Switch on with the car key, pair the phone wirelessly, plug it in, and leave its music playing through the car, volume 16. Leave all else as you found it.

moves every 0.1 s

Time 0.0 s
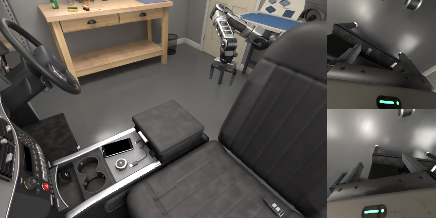C540 R584642478500600500581500442110e582567548 L627640422500600500582500442110e692593392

hold
B495500500
B482500500
B468500499
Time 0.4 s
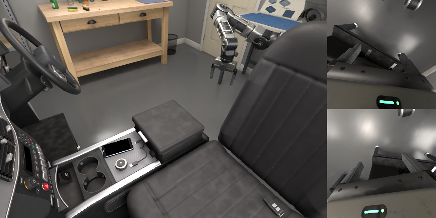C540 R586642482500600500581500442110e583567550 L630640426500600500582500442110e694593394

B462500499
B469500499
B485500500
B498500497
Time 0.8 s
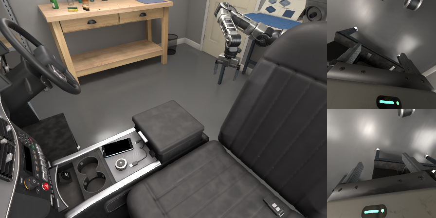C540 R593641492500600500581500442110e591567561 L636640435500600500581500442110e701593405

B502500490
B502500481
B500500473
B500500466
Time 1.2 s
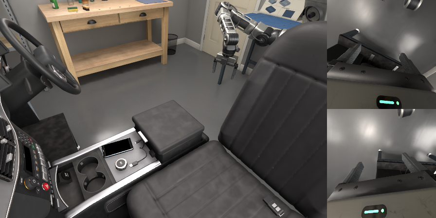C540 R592642498500600500577500437110e594567566 L631640439500600500577500437110e696593405

R500500501 L500500501 B500500459
B500500452
R500500501 B499500445
B499500439
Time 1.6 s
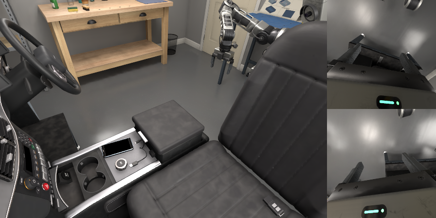C540 R592642517500600500567500425110e603567582 L622640452500600500567500426110e681593407

B500500434
L499500500 B500500430
B500500426
B500500423
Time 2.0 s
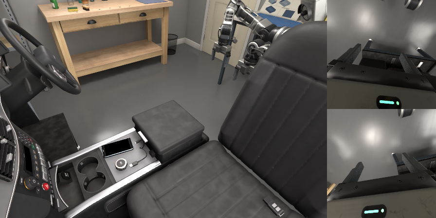C540 R596642541500600500549500413110e622567602 L611640472500600500549500413110e660593415

B500500420
B500500419
B500500418
B500500418
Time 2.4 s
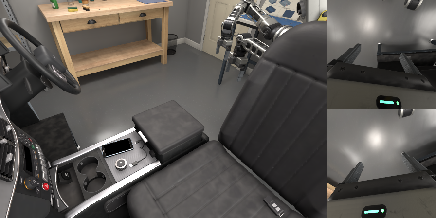C540 R608642567500600500525500403110e647567620 L605640496500600500526500403110e638593429

B500500419
B500500421
B500500423
B500500426
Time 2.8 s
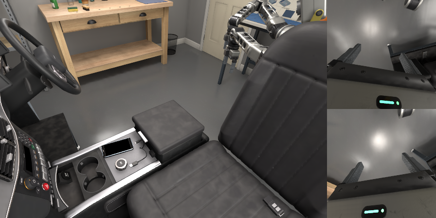C540 R625642589500600500502500400110e676567631 L605640521500600500502500400110e621593448

B500500430
B500500435
B500500440
B500500445
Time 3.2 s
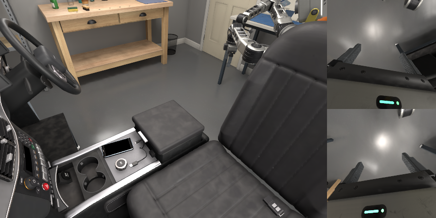C540 R642642603500600500482500402110e702567634 L610640540500600500482500402110e611593466

B500500452
B500500459
B500500466
L500500499 B500500474
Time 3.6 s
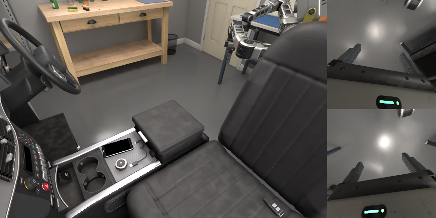C540 R654642610500600500470500404110e718567634 L614640551500600500471500404110e606593479

B500500482
R499500499 B500500489
B501500496
B505500500
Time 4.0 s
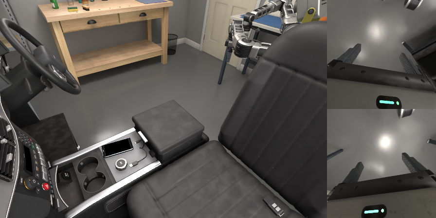C540 R657642611500600500468500405110e723567633 L615640553500600500468500405110e605593483

B512500501
B519500500
B526500500
B533500500
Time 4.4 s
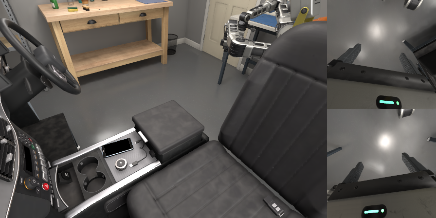C540 R648642614500600500468500405110e715567636 L606640556500600500468500405110e598593485

B539500500
B545500500
B550500501
B554500501
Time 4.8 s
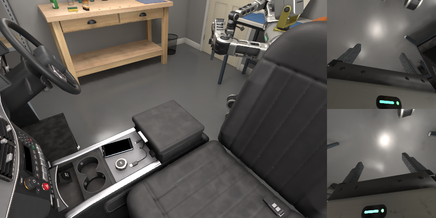C540 R628642621500600500468500405110e697567642 L587640563500600500468500405110e579593491

B558500500
B562500500
B566500501
B569500501
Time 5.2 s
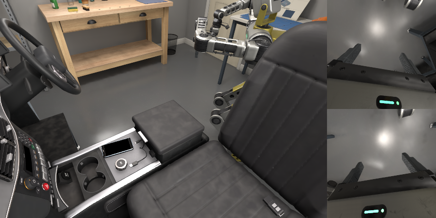C540 R601642629500600500468500405110e671567650 L560640571500600500468500405110e554593499

B570500500
B571500500
B571500501
B571500501
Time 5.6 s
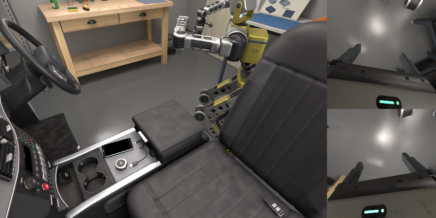C540 R571642639500600500468500405110e641567660 L530640581500600500469500405110e524593509

B570500500
B568500500
B566501501
B563501501
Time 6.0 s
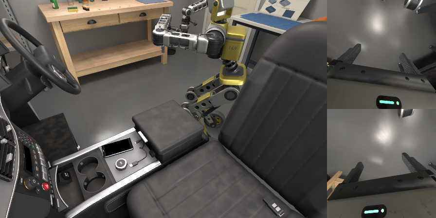C540 R543642649500600500469500405110e612567670 L502640590500600500469500405110e495593518

B559500500
B555499500
B550500501
B545500501
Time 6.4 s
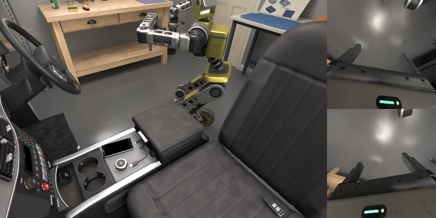C540 R520642656500600500469500405110e588567678 L479640598500600500469500405110e472593526

B539500500
B533500500
B527500500
B520500500
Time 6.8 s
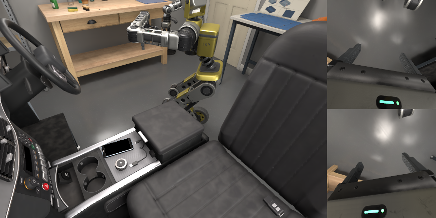C540 R507642660500600500469500405110e574567682 L466640602500600500469500405110e458593531

B513500500
B506500500
B503500504
B504500512
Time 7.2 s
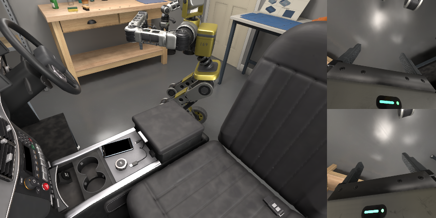C540 R504642661500600500469500405110e570567684 L463640602500600500470500405110e454593531

B508500524
R499500500 L499500499 B513501535
B516501545
B519501553
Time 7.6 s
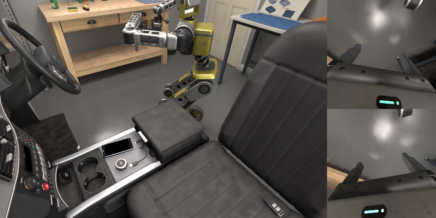C540 R486642655500600500481500402110e552567686 L453640592500600500481500402110e452593522

R499500500 B522501561
B524501567
L499501499 B525501573
B526502576
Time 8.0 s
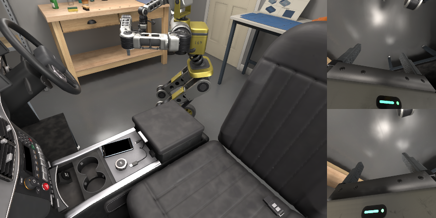C540 R457642641500600500502500400110e516566685 L438640573500600500502500400110e452593505

R500500499 B527502577
B527502577
B526502576
B525502572
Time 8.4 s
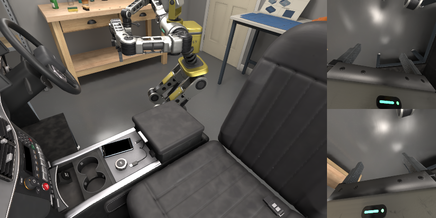C540 R429642618500600500525500403110e476566674 L426640547500600500525500403110e456593484

B523502567
B521501561
B518501553
R500500501 B515501544
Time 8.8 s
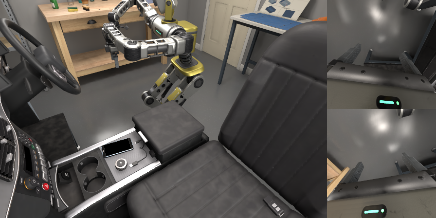C540 R411642597500600500542500409110e446566660 L421640526500600500542500409110e462593469

B512500534
L500499501 B509500524
B504500512
R501500501 L500500501
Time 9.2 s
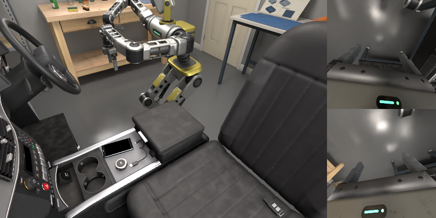C540 R406642589500600500547500412110e435566652 L421640519500600500548500412110e466593463

hold
hold
hold
hold
R494521509499485503460 L480499485496506514460
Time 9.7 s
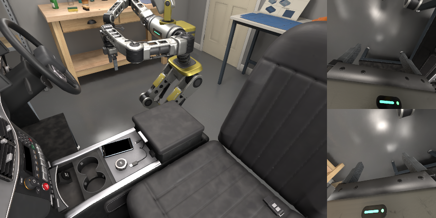C540 R407642590500600500547500412110e436567653 L421640520500600500547500412110e465593464

R489542517499470507460 L461499470492513527460
R487548520501465509460 L456499463490515532460
R487544519504465510486 L458499461490515533479
R486540518507466511500 L464501458490516533500e527506466
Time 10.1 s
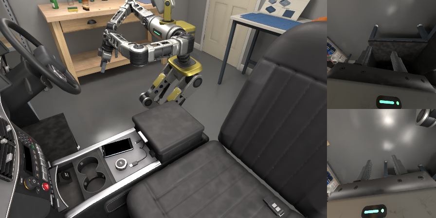C540 R401660598489599499582509444056e437580659 L403640505456589491527504404056e473593453

R485536517509467512500 L473503457490516532500
R484531515511468513500e497513500 L485507457490516530500
R483527511513468513500e497521501 L497509459490517529500
R482521507514469513500e505539508 L512508462489518527500
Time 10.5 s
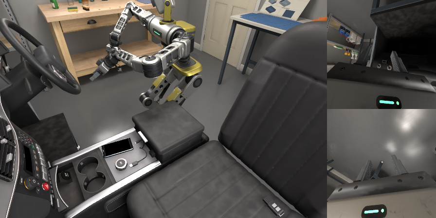C540 R394675604470595504595531493056e436587659 L396642486419559496502496400056e490601437

R481517505514470514500e517555511 L526506465488520524500
R481513501515470515500 L538502469486522521500
R482509498517470515500 L547498473484523519500
R483505491517471515500 L553494478481524516500
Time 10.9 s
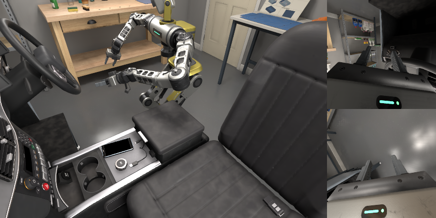C540 R386681604448585506578545543056e443608662 L411644472406531516475472407056e522608427

R484502487516471515500 L556490481477525513500
R485499482516471515500 L556488483474524509500
R487497478517471516500 L554487483472523505500
R490494474517472516500 L551486483470522502500
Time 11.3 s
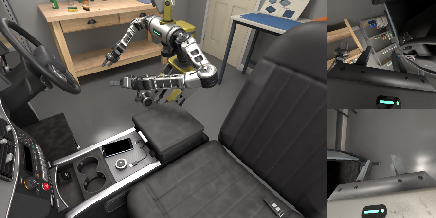C540 R380681597429570498540543581056e445617660 L436639465412530538452437439056e552602429

R493492470516472516500 L548487482469520500500
R496490466516472517500 L544488478469517498500
R499489463516472518500 L542487475468516496500
R503487460515472518500 L541485471466514493500e527481518
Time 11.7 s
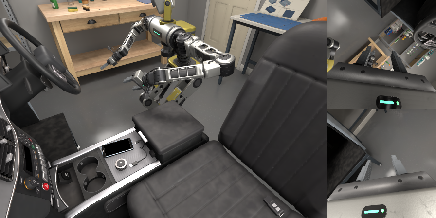C540 R378677582417553480492524597056e445624658 L457634456425552541439421489056e569592436

R507486458515473519500 L539483467466512492500e525482517
R512485457515473519500 L538479464466510491500e520488516
R515484456515473520500 L537473462466507491500
R520483456514474521500 L537468461465505490500
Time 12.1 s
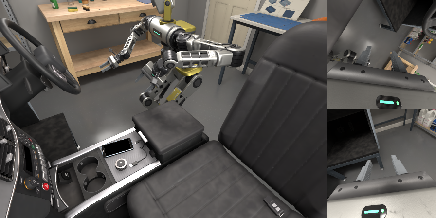C540 R383671563418536456451493587056e444629654 L475626441440578517431438537056e579586444

R524483455513474521500 L537463460465503489500
R528482456512474522500 L538457461466501488500
R532482457512475523500 L538452463467499489500
R536482459511475524500 L538448466468497489500e508496509
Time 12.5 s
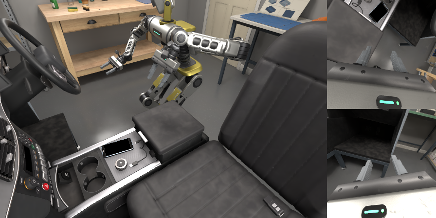C540 R395663544430521431431458558056e443633651 L492609424455586475424478561056e585582450

R539482461510475525500 L535448470470496490500e506497507
R542483463510476525500 L521466482481497494500
R541484467508478524500 L507488494
R525490480505486515500
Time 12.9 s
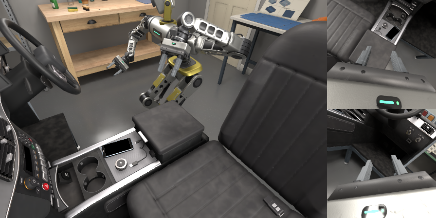C540 R413655528453510412438426525056e440635647 L503594415466579449420504560056e587581452

R508497494502495505500
hold
hold
hold
R500500500
